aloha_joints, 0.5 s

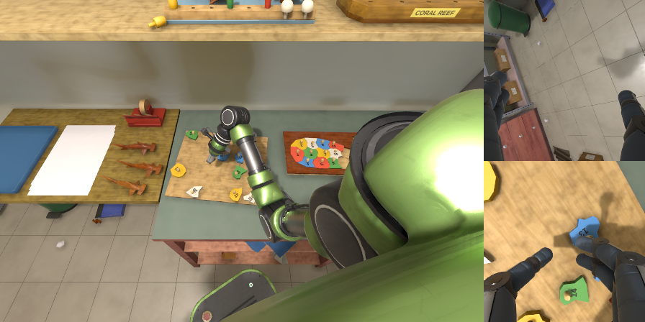R joints 8 14 100 39 -112 67, 587 -226 97, 35 -1 -94, 37 -92 15, 27, tips 0 -23 145, 12 21 147, -12 21 147. L joints 85 -12 113 0 -108 -64, 189 526 2, 59 14 -80, -72 -36 -60, 126, tips 0 75 145, 12 -74 147, -12 -74 147. Torso joints 625. Base. Head -32 56. Camera 93 -38 819, 47 -30 -83, -53 -85 0
[1.483, -0.213, 1.979, 0.001, -1.891, -1.109, 1.00, 0.000, 0.075, 0.145, 0.012, -0.074, 0.147, -0.012, -0.074, 0.147, 0.148, 0.250, 1.739, 0.673, -1.958, 1.170, 0.21, 0.000, -0.023, 0.145, 0.012, 0.021, 0.147, -0.012, 0.021, 0.147, 0.625, 0.000, 0.000, 0.000, -0.557, 0.977]

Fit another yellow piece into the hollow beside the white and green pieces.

[1.487, -0.213, 1.980, 0.003, -1.892, -1.113, 1.00, 0.000, 0.075, 0.145, 0.012, -0.074, 0.147, -0.012, -0.074, 0.147, -0.129, 0.597, 1.127, 0.704, -1.832, 1.499, 0.21, 0.000, -0.023, 0.145, 0.012, 0.021, 0.147, -0.012, 0.021, 0.146, 0.625, 0.000, 0.000, 0.000, -0.557, 0.977]
